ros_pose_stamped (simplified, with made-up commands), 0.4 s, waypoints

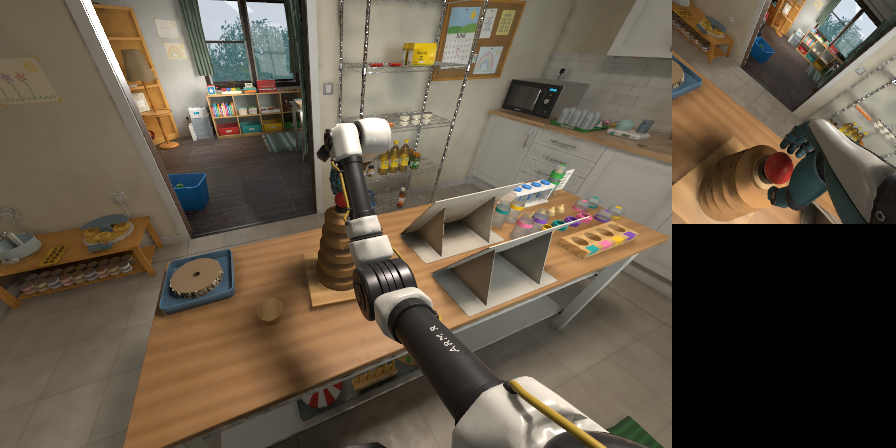R 657 -260 347, 0 0 -100, 100 8 0, 57, tips 12 9 124, 21 81 126, 4 80 125, -13 81 121, -27 83 109. Base. Head -20 36. Camera 82 -32 706, 75 -28 -60, -34 -94 0
pose: {position: {x: 0.6573, y: -0.2603, z: 0.3467}, orientation: {x: 0.679, y: 0.735, z: 0.000, w: 0.002}}
gripper: {position: 0.0567}
thumb: {thumb_x: 0.0117, thumb_y: 0.0087, thumb_z: 0.1239}
index: {index_x: 0.0206, index_y: 0.0808, index_z: 0.1255}
middle: {middle_x: 0.0043, middle_y: 0.0802, middle_z: 0.1249}
ring: {ring_x: -0.0128, ring_y: 0.0807, ring_z: 0.1214}
little: {little_x: -0.0272, little_y: 0.0825, little_z: 0.1092}
base: {forward: 0.0000, left: 0.0000, turn_left: 0.000}
head: {pan: -0.350, tilt: 0.627}

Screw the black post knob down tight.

pose: {position: {x: 0.6567, y: -0.2623, z: 0.3463}, orientation: {x: 0.678, y: 0.735, z: 0.000, w: 0.001}}
gripper: {position: 0.0522}
thumb: {thumb_x: 0.0144, thumb_y: 0.0129, thumb_z: 0.1244}
index: {index_x: 0.0206, index_y: 0.0806, index_z: 0.1255}
ring: {ring_x: -0.0128, ring_y: 0.0803, ring_z: 0.1214}
little: {little_x: -0.0272, little_y: 0.0827, little_z: 0.1091}
